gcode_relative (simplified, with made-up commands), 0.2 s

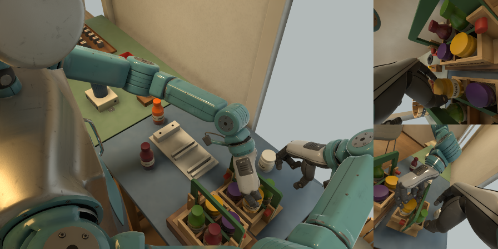R 536 -160 211, -11 0 -99, -6 100 1, 29, tips 15 17 124, 15 77 125, 6 43 74. L 470 -135 129, 38 -19 -90, 44 90 0, 25, tips 16 -18 124, 16 -72 125, 7 -45 62. Base. Camera 125 -383 831, 32 58 -75, 88 -47 1

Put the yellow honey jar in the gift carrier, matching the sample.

T2 G91 G1 X0.6 Y-0.3 Z-6.9 A0.6 B-0.2 C0.0 S9.9
